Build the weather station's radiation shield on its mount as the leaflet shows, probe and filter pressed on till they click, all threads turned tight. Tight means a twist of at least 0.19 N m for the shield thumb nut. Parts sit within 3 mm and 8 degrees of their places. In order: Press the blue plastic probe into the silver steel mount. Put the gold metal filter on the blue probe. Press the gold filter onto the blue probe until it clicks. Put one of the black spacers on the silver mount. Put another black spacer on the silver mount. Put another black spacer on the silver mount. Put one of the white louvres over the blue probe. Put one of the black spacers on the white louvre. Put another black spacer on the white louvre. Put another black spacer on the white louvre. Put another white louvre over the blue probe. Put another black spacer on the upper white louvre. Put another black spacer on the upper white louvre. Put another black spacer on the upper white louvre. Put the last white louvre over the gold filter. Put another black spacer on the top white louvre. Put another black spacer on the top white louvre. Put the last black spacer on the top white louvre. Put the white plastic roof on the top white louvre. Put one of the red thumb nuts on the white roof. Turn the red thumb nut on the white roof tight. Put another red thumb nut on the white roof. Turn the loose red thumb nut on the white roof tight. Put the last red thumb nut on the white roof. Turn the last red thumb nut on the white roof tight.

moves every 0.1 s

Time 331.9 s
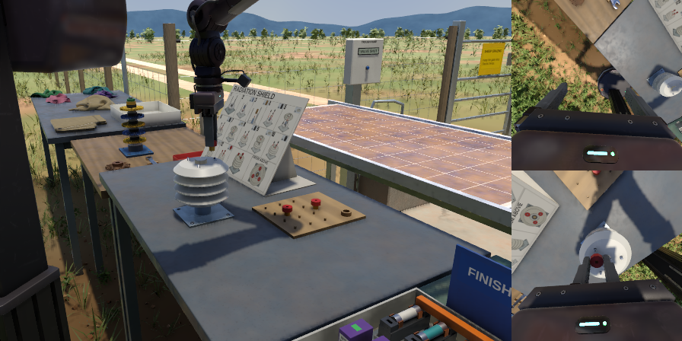C519 R471568496500600500495500400025e525464459 L369505555500600500594500466110e319424499

R474500500500468500500
R481501499500477500500
R486502499500481501500
R488504499500484501500
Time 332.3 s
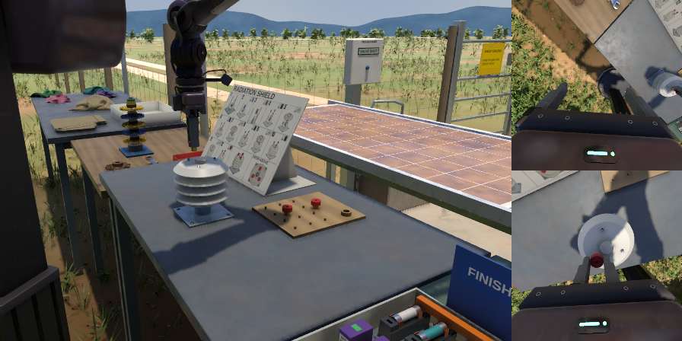C519 R461569496500600500536500407025e518462467 L368505556500600500594500466110e319424499

R491507499500488500500
R493509499501491500500
R496506499501495500500
hold
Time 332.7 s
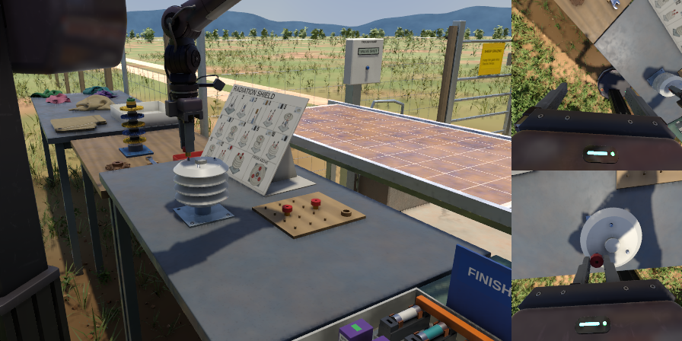C519 R458572496500600500549500413025e515464470 L368505556500600500594500466110e319424499

hold
hold
hold
R501500499
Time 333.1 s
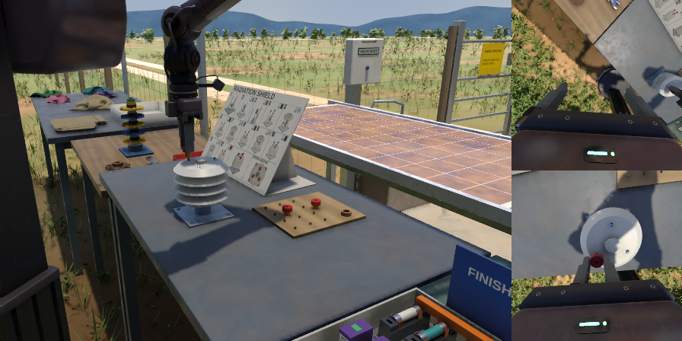C519 R458572496500600500549500413025e515464470 L368505555500600500594500466110e319424499

R501501499
hold
R500501498
R500502498
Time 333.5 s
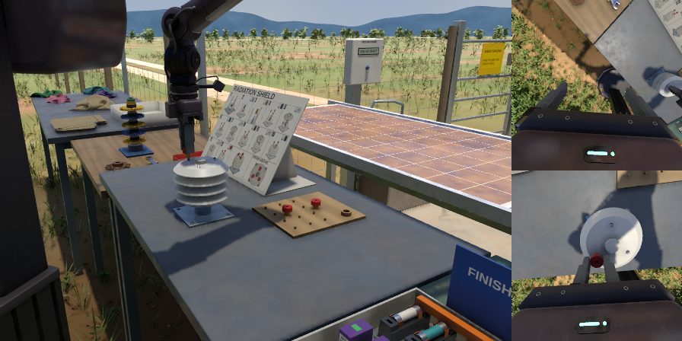C519 R458573496500600500549500413025e515464470 L368505555500600500594500466110e319424499

hold
R501502499
R501504499
R500503499
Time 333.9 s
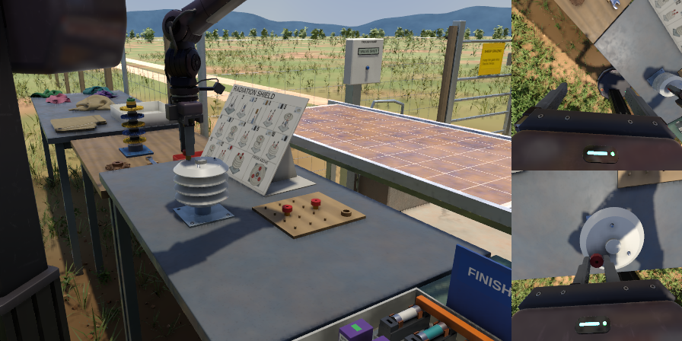C519 R458574496500600500549500413024e515465470 L368505555500600500594500466110e319424499

hold
hold
R500501498500525500500
R500501498500549500500
R500501498500557500500
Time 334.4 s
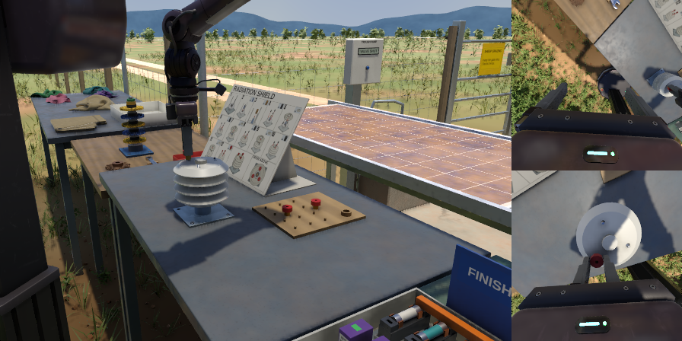C519 R458574496500600501514501401024e516468470 L368505555500600500594500466110e319424499

R501501498500559500500e503513498
R501501498500559500500
R501501498500559500500
R501501498500559501500
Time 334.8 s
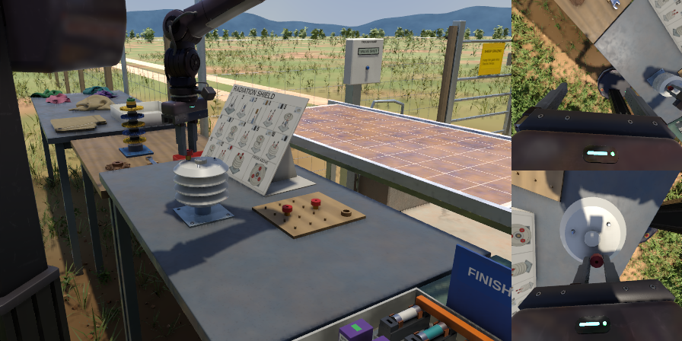C519 R458574496501600500432501427024e518473468 L368505555500600500594500466110e319424499

R501501498500558501500e501511497
R501501498500558500500
R500501498500559500500
R500501498500559500500e499502501
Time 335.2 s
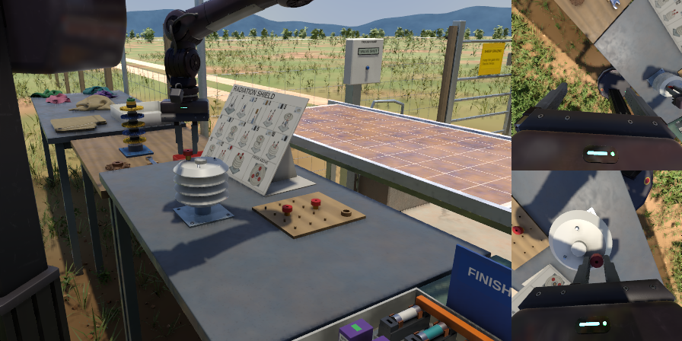C519 R458574496500600500400500506024e519478467 L368505555500600500594500466110e319424499

R500501498500559501500e499498501
R500501498500559501500
R500501498500558500500e500499501
R500501498500558501500
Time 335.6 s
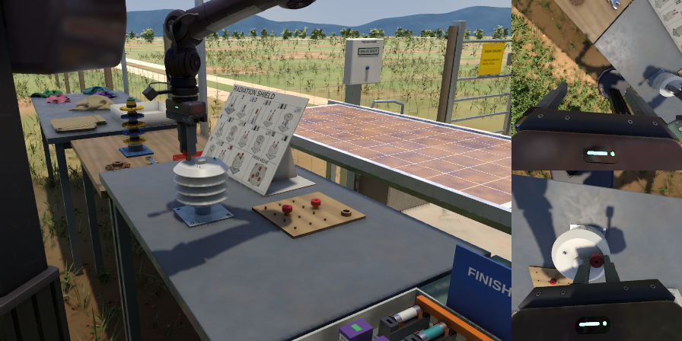C519 R458574496501600500442500582024e519477467 L368505555500600500594500466110e319424499

R500501498500558501500e500503499
R500501498500558500500e500498501
R500501498500559500500
R500501498500559500500e499500501
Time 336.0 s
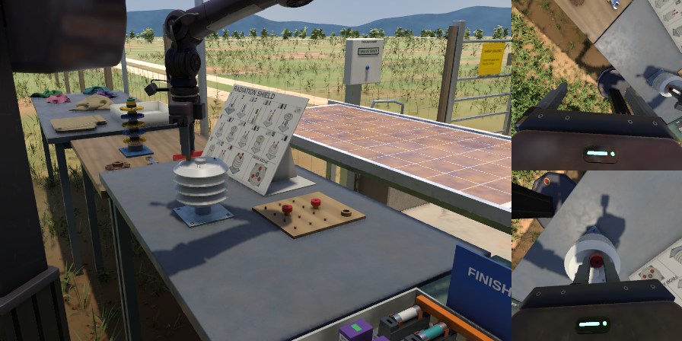C519 R458574496500600500527500596024e519478466 L368505555500600500594500466110e319424499

R500501498501558500500e500497501
R500501498501558500500
R500501498500558500500e499500501
R500501498500558500500e497497503
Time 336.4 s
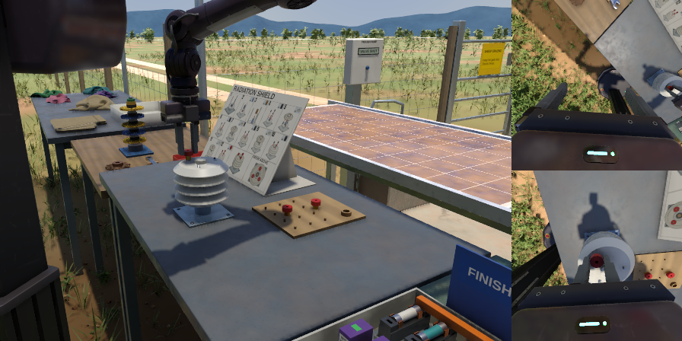C519 R458574496500600500592500539024e519477467 L368505555500600500594500466110e319424499

R500501498500554500510
R500501498500534500507
hold
hold
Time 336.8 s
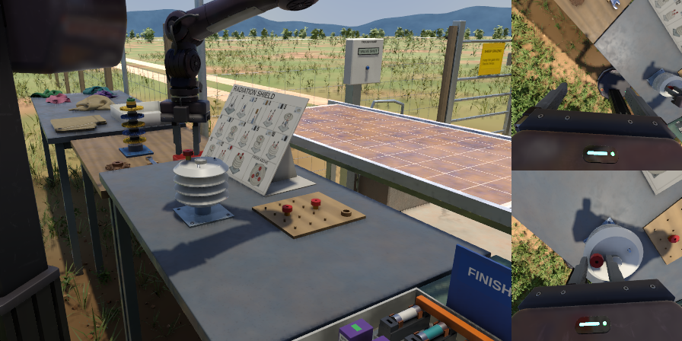C519 R458574496500600500599500488034e520479466 L368505555500600500594500466110e319424499

R500500499500496500500
R500499499500475500500
R500499499500453500500e498490504
R500499499501444500500
